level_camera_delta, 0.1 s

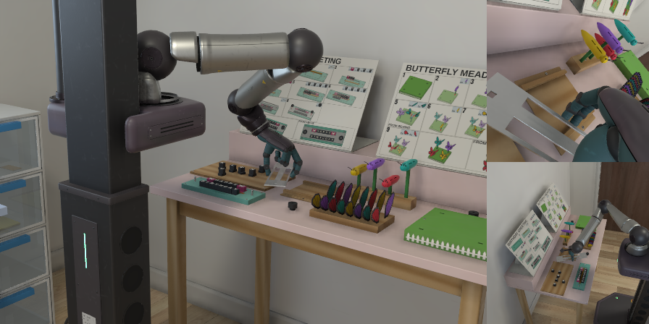R 118 529 1789, 3 100 -1, 98 -3 -17, 55, tips 16 10 125, 23 80 125, 6 80 125, -10 42 56, -22 41 51. Base. Camera 589, 0 27 96, 100 -2 0

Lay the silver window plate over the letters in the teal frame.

R469503497500477500485t500509499i500496499m500496499r500500501l501499501 B500500500
